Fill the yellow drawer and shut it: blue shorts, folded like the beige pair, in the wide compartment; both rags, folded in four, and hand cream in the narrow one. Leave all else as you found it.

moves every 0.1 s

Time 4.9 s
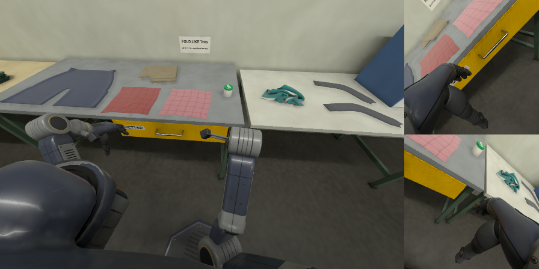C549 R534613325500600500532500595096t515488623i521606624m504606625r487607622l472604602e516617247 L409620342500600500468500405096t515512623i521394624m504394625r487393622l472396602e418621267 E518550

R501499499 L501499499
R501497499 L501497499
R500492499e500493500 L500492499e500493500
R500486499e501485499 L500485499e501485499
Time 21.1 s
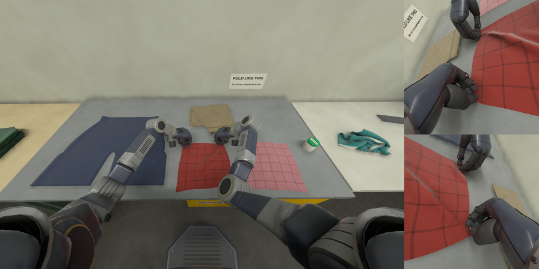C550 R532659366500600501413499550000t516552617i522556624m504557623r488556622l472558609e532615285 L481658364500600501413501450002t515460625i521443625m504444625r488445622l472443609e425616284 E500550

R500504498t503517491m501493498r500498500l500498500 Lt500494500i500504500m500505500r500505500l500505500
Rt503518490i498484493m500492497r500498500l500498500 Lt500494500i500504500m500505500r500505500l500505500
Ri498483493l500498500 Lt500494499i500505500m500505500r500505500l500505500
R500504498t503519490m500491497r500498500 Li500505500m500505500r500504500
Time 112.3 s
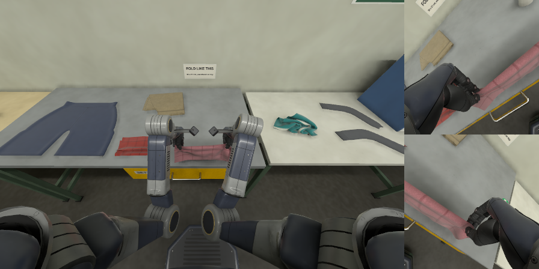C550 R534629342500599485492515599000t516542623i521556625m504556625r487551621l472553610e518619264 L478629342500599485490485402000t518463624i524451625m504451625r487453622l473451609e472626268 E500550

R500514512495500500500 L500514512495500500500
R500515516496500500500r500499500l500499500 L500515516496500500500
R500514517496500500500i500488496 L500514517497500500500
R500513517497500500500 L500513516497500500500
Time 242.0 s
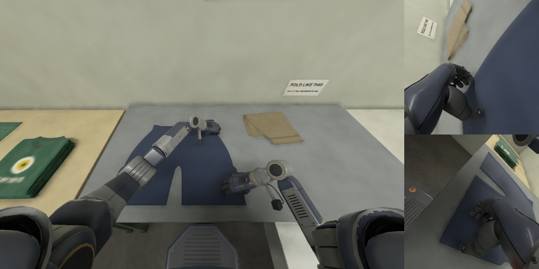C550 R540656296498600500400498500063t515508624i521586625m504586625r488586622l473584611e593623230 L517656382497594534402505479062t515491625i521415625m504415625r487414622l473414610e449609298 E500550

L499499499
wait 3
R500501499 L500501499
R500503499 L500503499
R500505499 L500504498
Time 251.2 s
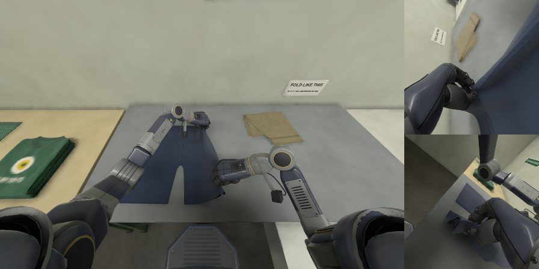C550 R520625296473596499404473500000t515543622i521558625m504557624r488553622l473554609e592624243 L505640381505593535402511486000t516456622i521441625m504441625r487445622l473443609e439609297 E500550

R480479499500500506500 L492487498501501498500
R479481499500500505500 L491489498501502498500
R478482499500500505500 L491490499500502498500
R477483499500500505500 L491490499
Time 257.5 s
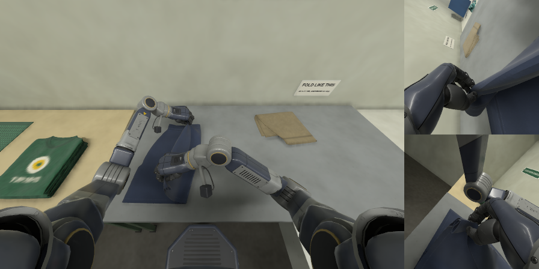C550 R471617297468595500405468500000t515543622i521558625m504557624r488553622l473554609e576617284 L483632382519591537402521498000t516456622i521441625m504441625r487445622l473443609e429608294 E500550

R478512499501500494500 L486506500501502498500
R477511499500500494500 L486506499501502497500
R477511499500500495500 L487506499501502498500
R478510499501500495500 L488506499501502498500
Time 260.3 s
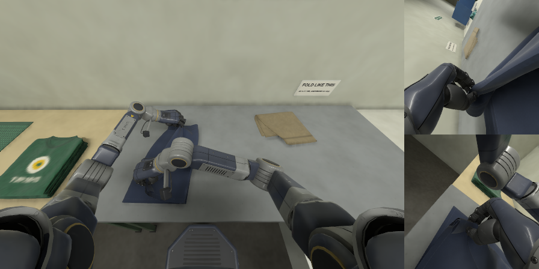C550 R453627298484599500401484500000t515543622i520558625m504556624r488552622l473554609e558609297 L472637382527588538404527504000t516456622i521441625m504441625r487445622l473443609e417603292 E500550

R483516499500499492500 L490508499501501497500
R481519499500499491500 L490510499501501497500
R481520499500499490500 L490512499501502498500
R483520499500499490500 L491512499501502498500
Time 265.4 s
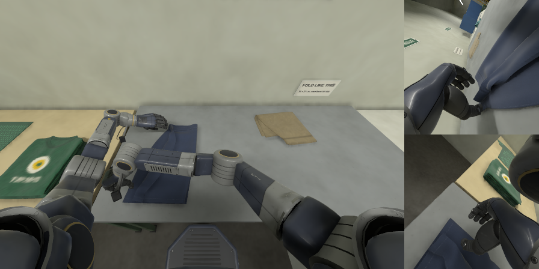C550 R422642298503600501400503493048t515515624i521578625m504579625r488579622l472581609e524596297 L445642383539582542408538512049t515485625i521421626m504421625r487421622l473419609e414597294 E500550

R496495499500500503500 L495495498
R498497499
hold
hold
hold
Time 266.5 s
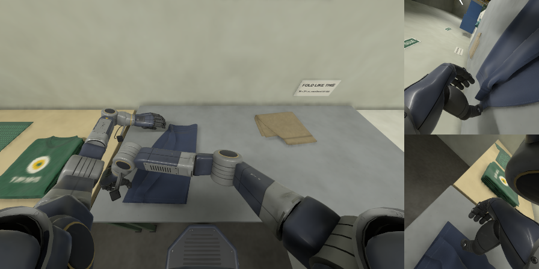C550 R421641298500600500400500493050t515515624i521579625m504579625r488580622l472581609e524596297 L443641383539582542408538512050t515485625i521421626m504421625r487421622l473419609e413597294 E500550

R516493503501506501500t500498500i500501500m500502500r500502500l501502500 L508497500498496504500t500502500i500497500m500497500r500497500l500497500
R525490505501509501500l500502500e525506509 L512496500496494505500
R530488507500512502500t500498500i500502500m500502500r500502500l500502500e529507509 L514495500495492507500t500503500i500497500m500497500r500497500l500497500
R532487508501513502500 L514495500495491507500
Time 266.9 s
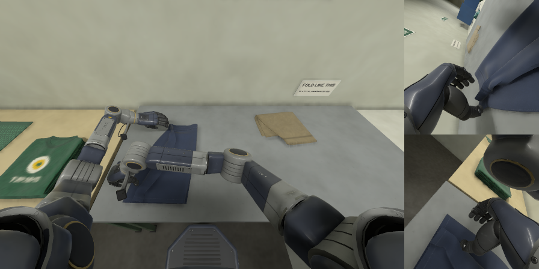C550 R430637301498600501400498506053t515513624i521580625m504581625r488581622l472584609e534598301 L447640383529587540405530502055t515487625i521418626m504418625r487418622l473415609e411599291 E500550

R532489507501513501500t500498500i500502500m500502500r500502500l500502500 L514495501495491507500t500503500i500497500m500497500r500497500l500498500
R531489508501513501500l500501500 L513496501495491507500i500498500m500498500
R530490508500513501500t501498500i500502500m500502500r500502500l500501500 L513496501495491507500t500503500i500497500m500497500r500497500l500498500
R530491508500513501500l500501500 L512497501494491507500
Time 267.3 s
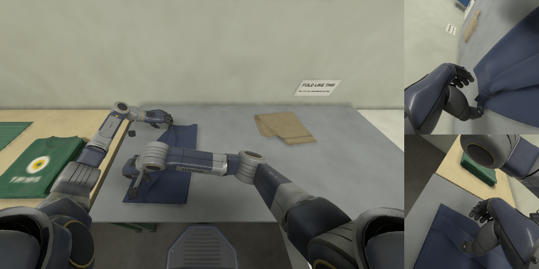C550 R443632305496600503404495526057t515511624i521582625m504583625r487583622l472586609e546603301 L451639384514592536403520486060t515490625i521415626m504415625r487415622l472413609e410600289 E500550

R530492508501513501500t500498500i500502500m500502500r500502500l500502500 L512497501494491507500t500503500i500497500m500497500r500497500
R530492508501513501500e522507497 L512497501495491507500l500498500
R530493508501513501500t500498500i500502500m500502500r500502500l500501500e521506496 L511497501495492508500t500503500i500497500m500497500r500497500l500497499
R529493508501513501500l500501500e519507494 L510497501495492508500
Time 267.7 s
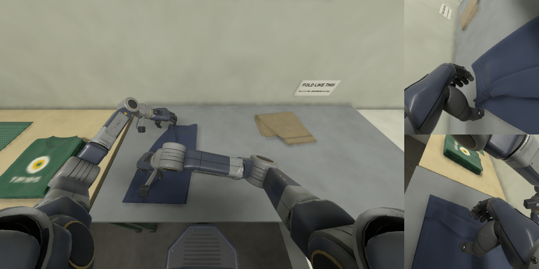C550 R454629308494600505410493543060t515509624i521584625m504585625r487585622l472588609e556607298 L455638385501595530404509474066t515493625i521413626m504413625r487412622l472410609e410596292 E500550

R528494508501513501500t500498500i500502500m500502500r500502500l500502500e518508492 L509498501495491507500t500503500i500498500m500498500r500498500l500498499
R528495508501513501500e517509491 L509498501495491507500l500499500
R528496508501513501500t500498500i500502500m500502500r500502500e516509491 L508498500494491507500t500503500i500497500m500497500r500497500l500499500
R527496508501513501500e515508490 L508499500494491507500l500499500
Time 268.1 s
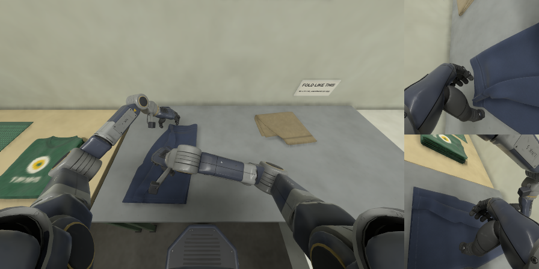C550 R468627313493599508422490562064t515507624i521586625m504587625r487587622l472590609e563611294 L458638385485597519409494460072t515496625i521410626m504410625r487409622l472408608e411592297 E500550

R527497508501513502500t500498500i500502500m500502500r500502500l500501500e515508489 L507499501495491507500t500503500i500497500m500497500r500497500l500497499
R527498508501513502500 L506499500495491508500
R527498508500513501500t500498500i500502500m500502500r500502500l500502499 L505499500494491508500t500503500i500498500m500498500r500498500l500497499
R526498508500513501500 L504499500495492507500
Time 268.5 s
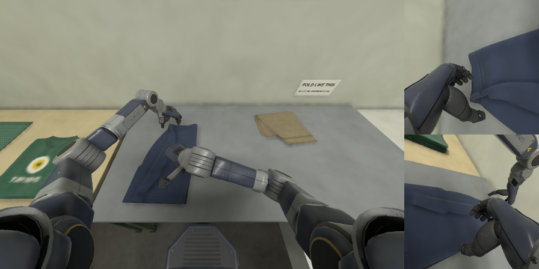C550 R479625317492599510436487576068t515506624i521588625m504589625r487589622l472589609e569615289 L460637385472596508417480449078t515499625i521407626m504407625r487406622l472405607e415586302 E500550

R525499509501513501500t500498500i500502500l500503499 L503501500496494505500t500502500i500498500m500498500r501498500
R525500508502513500500r500501500 L502504499498497503500
R524501508501513500500t500498500m500501500r500501500l500504499 L502509499t500502500i500498500m500498500r500498500l500499499
R523502508501514500500i500501500 L502515499t500501500
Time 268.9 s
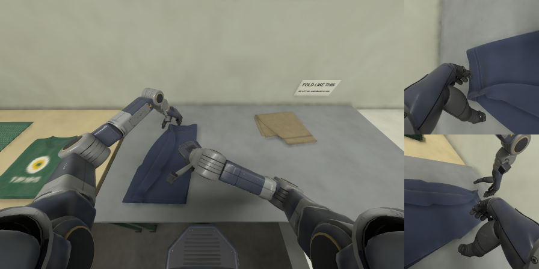C550 R488625320493599513450485585071t515504624i521590625m504590625r487591622l472592608e573619282 L460639385467594503421474445082t515501625i521405626m504405625r488405622l472404607e418585304 E500550

R523503509501514500500t500498500i500501500m500502500r500501500l500502499e508504489 L501519499t500501500l500498499
R521504508502512500500r500501500e508504490 L500520499
R518504507501510500500i500501500r500501500 L501519498
R514503505501508500500 L501515498
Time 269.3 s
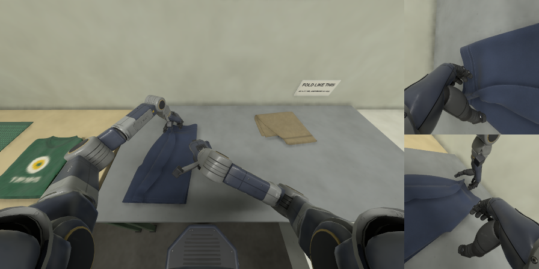C550 R499627325495599516469484594074t515502624i521591625m504592625r487592622l473591609e576621278 L461648385467594503421474445084t515503625i521404626m503404625r487403622l473404607e420589304 E500550

R510502504501506500500 L501509499l499498499
R505501501 L500505499
R502500500500501500500
hold
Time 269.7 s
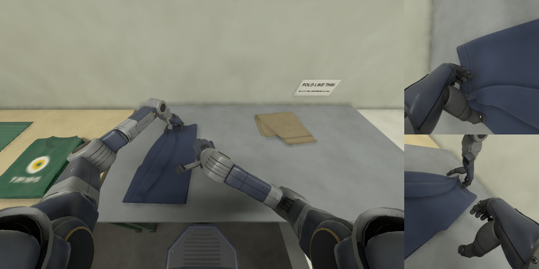C550 R502628326496599517475483595075t515502624i521591625m504592625r487592622l473591609e576622276 L461651385467594503421474445084t515503625i521404626m503404625r487403622l473405607e421590303 E500550

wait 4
L500499499
hold
hold
L496499498
L491499497
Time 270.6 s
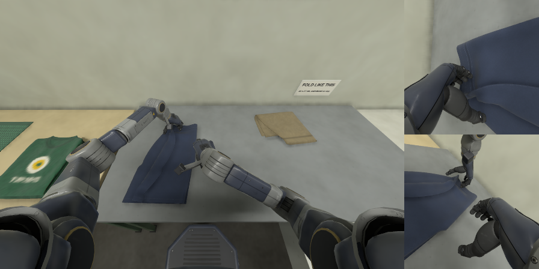C550 R501628326496599517475483595075t515502624i521591625m504592625r487592622l473591609e576622276 L459651385467594503421474445084t515503625i521404626m503404625r487403622l473405607e420590303 E500550

L486500494
L483500492499499499500
L483500491
L483500490
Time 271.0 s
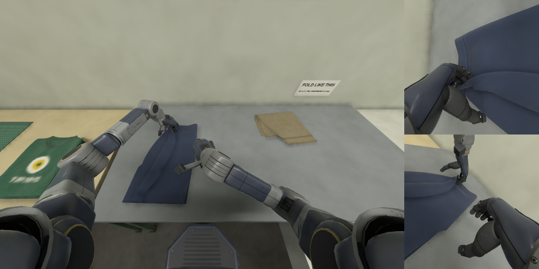C550 R502628326496599517475483595075t515502624i521591625m504592625r487592622l473591609e576622276 L452652382468595502421474444084t515503625i521404626m503404625r487403622l473405607e415591300 E500550

L485500489
L486500489
L487500488
L488500486
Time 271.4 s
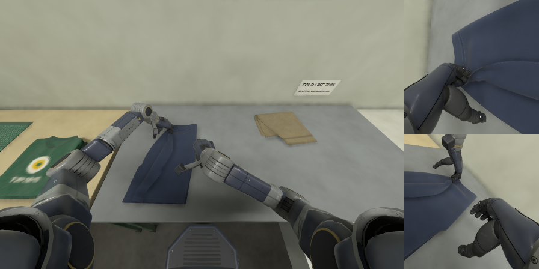C550 R501628326496599516475483595075t515502624i521591625m504592625r487592622l473591609e576622276 L447652378468595502421474444084t515503625i521404626m503404625r487403622l473405607e410593295 E500550

L489500484
L490500483499499500500
L491499483
L492499482
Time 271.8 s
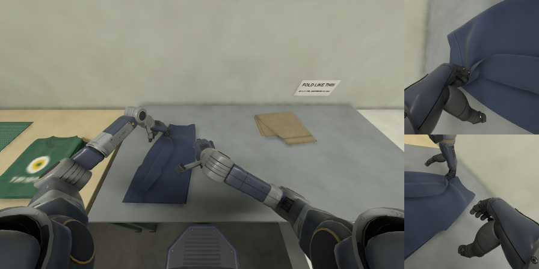C550 R502628326496599516475483595075t515502624i521591625m504592625r487592622l473591609e576622276 L442652371468595501421474444084t515503625i521404626m503404625r487403622l473405607e405595289 E500550

L492500482
L492500482
L493499482
L494499482499499499500
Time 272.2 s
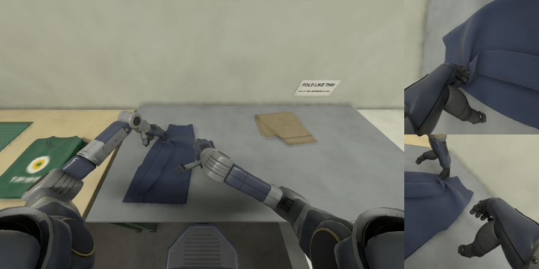C550 R502628326496599516475483595075t515502624i521591625m504592625r487592622l473591609e576622276 L438652364468595501421474444084t515503625i521403626m503404625r487403622l473405607e400597282 E500550

L494499481
L494499481i499500500
L495499483
L496500485
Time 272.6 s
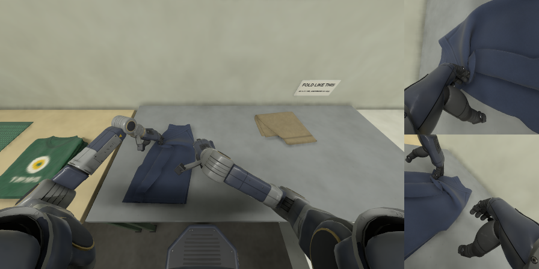C550 R502628326496599516475483595075t515502624i521591625m504592625r487592622l473591609e576622276 L436652356469595500422474443085t515503625i520403625m503404625r487403622l473405607e397599275 E500550

L497500487
L499499490
hold
Li501501500
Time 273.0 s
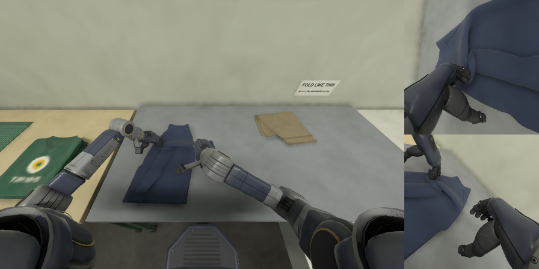C550 R502628326496599517475483595075t515502624i521591625m504592625r487592622l473591609e576622276 L435652353469595500422474443084t515503625i520403625m503404625r487403622l473405607e396600271 E500550

hold
L500499499
Lt500498500i500503500m501502500r500502500l499499500
L500501499502500497500t500495500r500506500l500502501
L500503499504501493500t500498500i500503500m500503500r500502500
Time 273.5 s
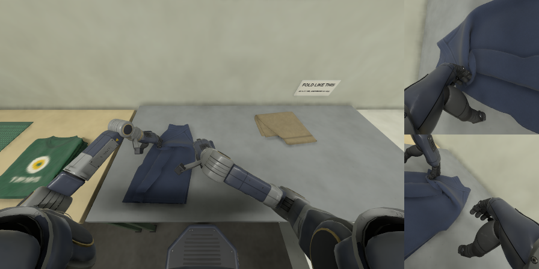C550 R502628326496599517475483595075t515502624i521591625m504592625r487592622l473591609e576622276 L435653353472596502421478443079t515499625i521406625m504405625r487407622l473406607e396601270 E500550

L500504499504501492500t500498500m500501500r500505500l500504502
L500503500504501492500t500491501i500506501m500504500r500505500l500504501
L502504500505501492500t500496500i500505500m500505500r500504500l500502501
L502504500505501492500m500505500r500504500l500502501
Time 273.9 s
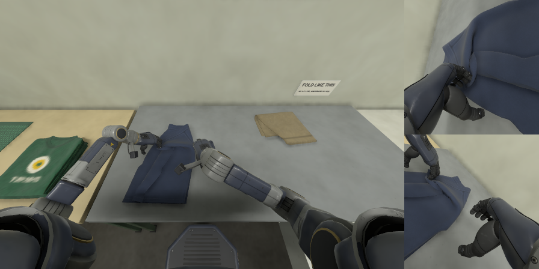C550 R502628326496599516475483595075t515502624i521591625m504592625r487592622l473591609e576622276 L435655354484598509418492444069t515494625i521411626m504410625r487412622l473410609e397605264 E500550

L502503500504502492500t500500499i500503499m500505500
L501502500504502493500t500498499i500504500m500505500r500504500l500505500
L501501501503501495500t500497500i500505500m500505500r500503500l500503500
L502501501501501497500t500495500i500506500m500505500r500505500l500503500
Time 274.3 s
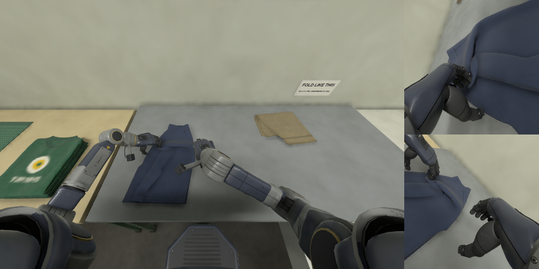C550 R502628326496599517475483595075t515502624i521591625m504592625r487592622l473591609e576622276 L436656355493599514416501445063t515493624i521414625m504415625r487415622l473415609e399609261 E500550

L503500501500502498500t500495500i500505500m500505500l499503500
L503500501500502498500t500496500i500505500m500505500r500505500l500504500
L503499501t500496500i500505500m500504500r500504500l500504500
L503500501501500499500t500496500i500505500m500505500r500505500l500504500
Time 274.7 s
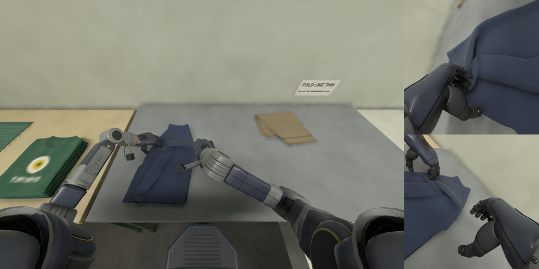C550 R502628326496599517475483595075t515502624i521591625m504592625r487592622l473591609e576622276 L437656356496599514415504447051t515487624i521421625m504422625r487422622l473419609e399609262 E500550

L503499501501500499500t500496500i500505500m500504500r500504500l500504500
L503499500501500498500t500496500i500505500m500505500r500506500l500504500
L503499500t500496500i500505500m500504500l500504500
L503500501t500496500i500505500m500505500r500505500l500504500
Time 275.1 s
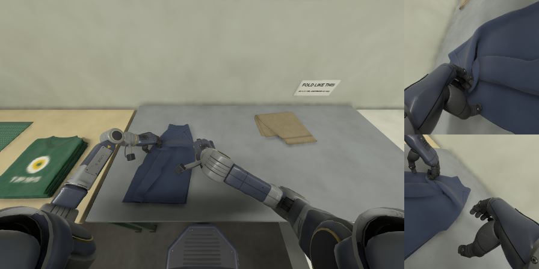C550 R502628326496599517475483595075t515502624i521591625m504592625r487592622l473591609e576622276 L438656356498599515415507447040t515482624i521426625m504428625r487428622l473424609e400610262 E500550

L504500501501500499500t500496500i500505500m500504500l500504500
L503499501t500496500i501505500m500505500r500505500l500504500
L503499500501500498500t500495500i501505500m500504500l500504500
L503499500t500492500i500505500m500505500r500505500l500504500
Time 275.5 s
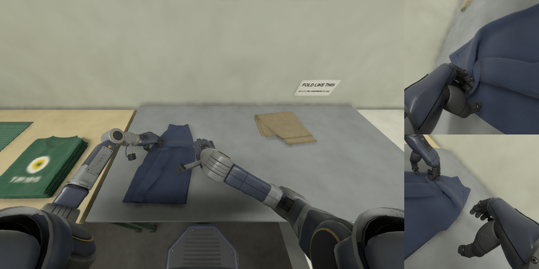C550 R502628326496599517475483595075t515502624i521591625m504592625r487592622l473591609e576622276 L439656357501599516416509447029t515477624i521432626m504433625r487433622l473429609e401610262 E500550

L503499500501500499500t500495500i500505500m500504500l500505500
L503499501501500499500t500495500i500506500m500505500r500505500l500505500
L503499501501500498500t500496500i500506500m500504500l500505500
L503499500t500495500l500504500
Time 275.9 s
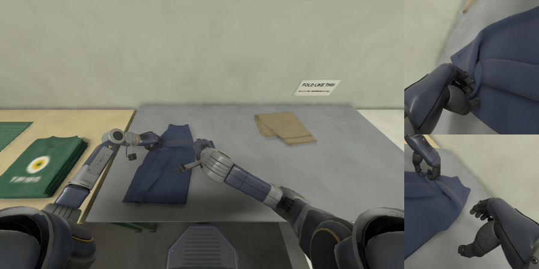C550 R502628326496599517475483595075t515502624i521591625m504592625r487592622l473591609e576622276 L440656358503598517416512447017t515470624i521438626m504439625r487438622l473436609e401611262 E500550

Lt500497500i500502500m499500500r500502500l500503500
L501500499501500500500t500494498i500505498m500502499r500507500l500507500
Lt500498500i500501500m500501500r500500499l499500500
L501499499
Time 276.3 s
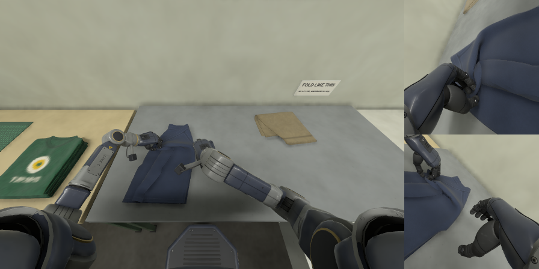C550 R502628326496599517475483595075t515502624i521591625m504592625r487592622l473591609e576622276 L441656358503598518416512447011t515466624i521441625m504440625r487442621l472439609e402611262 E500550

Li500499500r500500499l500500499
Lm500499500r500499500l500499500
Lt500496500i500505500m500504500r500503501l500505500
L501500500t500495500i500504500m500505500r500504501
Lt500495500i500505500m500505500l500506500
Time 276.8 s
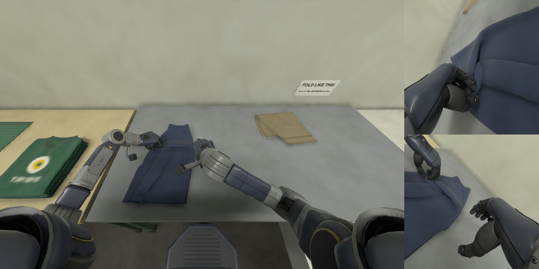C550 R502628326496599517475483595075t515502624i521591625m504592625r487592622l473591609e576622276 L441656358503598518416512447008t515465624i521442626m504442625r487442622l472441609e402611262 E500550

L502500500t500495500i500506500m500505500r500506500l500506500
Lt500495500m500505500r500506500l500506500
L502500499t500494500i500507499m500506500r500506499l500506500
L501500499t500492499i500507498m500506499r500505499
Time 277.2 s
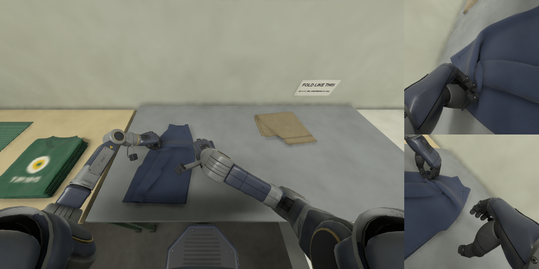C550 R502628326496599517475483595075t515502624i521591625m504592625r487592622l473591609e576622276 L441656358503598518416512447000t515462625i521446627m504447626r487449622l472448609e402611262 E500550

Lt500493499i499505499m500502499
Lt501485495i499510497m500505498
Lt502475490i498515494m501507496
Lt503469485i498518492m501509495
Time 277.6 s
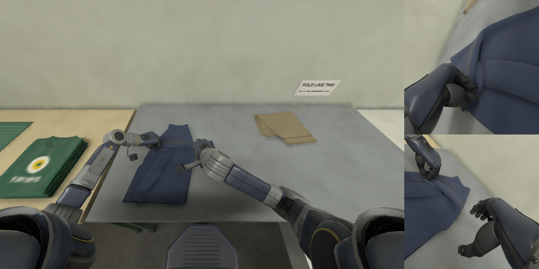C550 R502628326496599517475483595075t515502624i521591625m504592625r487592622l473591609e576622276 L441657358503598518416512447000t516461626i522447626m504450626r487453621l472451609e402611262 E500550

Lt502469486
hold
hold
L501497499
L501494499500500499500
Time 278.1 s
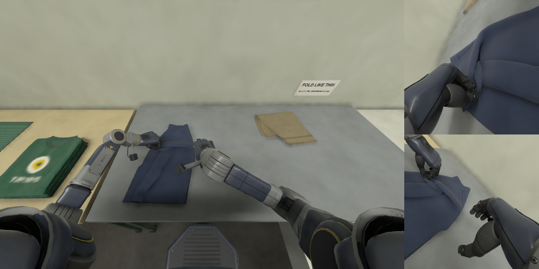C550 R502628326496599517475483595075t515502624i521591625m504592625r487592622l473591609e576622276 L441656358503598518416512447000t515460625i520447626m504451625r487453621l472451609e402611262 E500550

L501491499501500498500
L500489499502501498500t503471487
L500489499502501497500t502478491i500514495m500502499r500498501l500498500
L499490500502502496500t501490496i501506497m500497500r500495500l500495500
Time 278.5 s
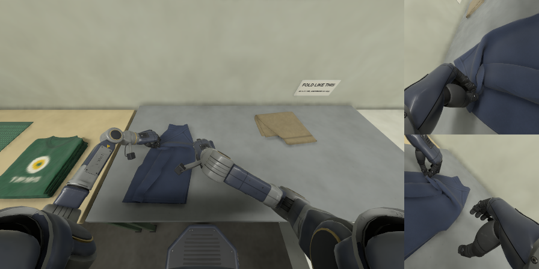C550 R502628326496599517475483595075t515502624i521591625m504592625r487592622l473591609e576622276 L441652359507598520416516448000t515460625i520447626m504452624r487452621l472451609e401611262 E500550

L497492501502502495500t500507499i501493499m500487501r500490500l501489500
L495493503501503494500t501502500i500499499m500495501r500495500l500495500
L493494504501503493500t501511500i500491499m500489501r500489500l500493500
L492494505502503493500t500505500i500496500m500496500r500495500l500495500
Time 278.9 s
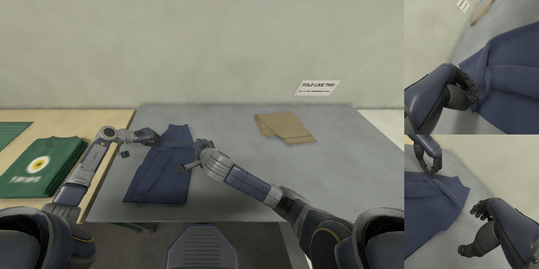C550 R502628326496599517475483595075t515502624i521591625m504592625r487592622l473591609e576622276 L439649360516596522416525452006t515463625i521443625m504443626r487443622l473442609e401610263 E500550

L491494505502502494500t500512500i500489500m500489500r500488500l498488500
L491495505502502495500t500503500i500498500m500498500r500497500l500495500
L493497504501502496500t500509500i500491500m500491500r500490500l501491500
L495498503501501497500t500507500i500493500m500493500l501493500
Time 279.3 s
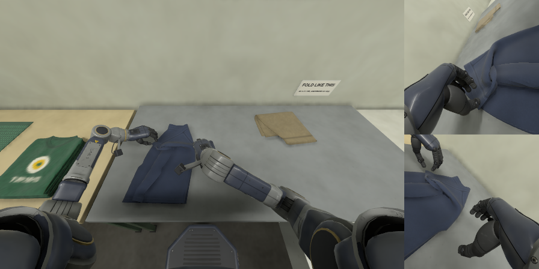C550 R502628326496599517475483595075t515502624i521591625m504592625r487592622l473591609e577622276 L436648363525594523417533456022t515472624i521435625m504434626r487434621l472432610e402609266 E500550

L498499501
hold
hold
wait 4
L501500499
